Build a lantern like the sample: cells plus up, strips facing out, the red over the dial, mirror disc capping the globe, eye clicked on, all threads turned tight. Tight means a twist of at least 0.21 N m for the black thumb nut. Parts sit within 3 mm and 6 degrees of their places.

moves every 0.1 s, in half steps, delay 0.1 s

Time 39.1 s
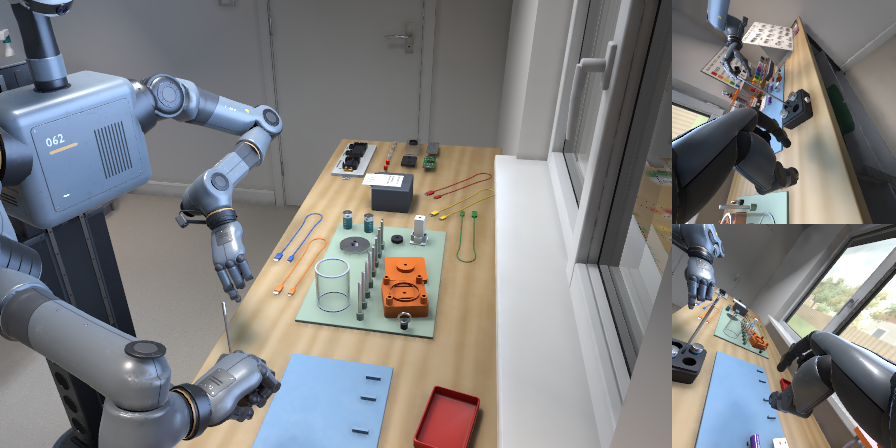C529 R469657398531587539554450568018t517523623i526570625m506544575r487540567e379613417 L448678493531595494485511598018t517477623i526430625m506456574r487460566e449630607

L509500518
L509500518501500502500
L509498518
L508498516
L503500512499502503500e503472512
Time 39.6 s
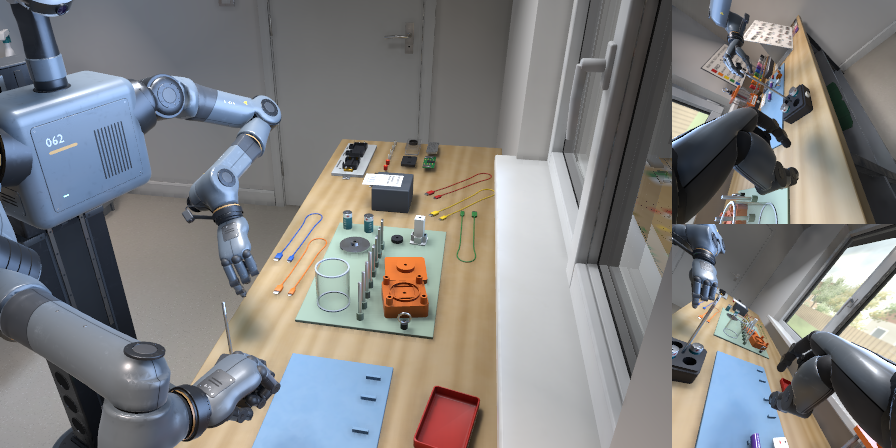C529 R469657398531587539554450568018t517523623i526570625m506544575r487540567e378613417 L451678497530595495485510598018t517477623i526430625m506456574r487460566e448625611

L495502504499504503500e538432491
L501502511e557388479
L521500530501498502500e545362483
L537498558503496505500e506366513
L547496577502496508500e468392540
